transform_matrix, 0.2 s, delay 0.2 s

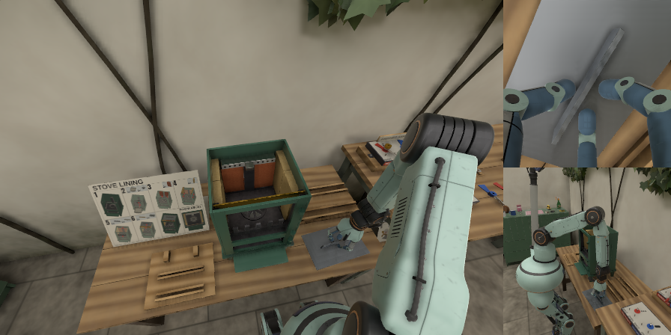R 281 -224 40, -2 17 -98, 100 9 0, 27, tips 0 -21 147, 18 11 146, -19 11 146. Base. Head -10 49. Camera 48 196 875, 64 -12 -76, -18 -98 0
matrix: -0.087 0.996 -0.016 0.281 0.981 0.088 0.173 -0.224 0.173 -0.001 -0.985 0.040; gripper: 0.027; thumb: 0.000 -0.021 0.147; index: 0.018 0.011 0.146; middle: -0.019 0.011 0.146
base: 0.000 0.000 0.000
head: -0.182 0.858

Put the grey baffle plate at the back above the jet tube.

matrix: -0.088 0.996 -0.014 0.280 0.981 0.089 0.171 -0.224 0.172 0.001 -0.985 0.021; gripper: 0.012; thumb: 0.000 -0.012 0.147; index: 0.012 0.007 0.146; middle: -0.012 0.007 0.146
head: -0.185 0.857
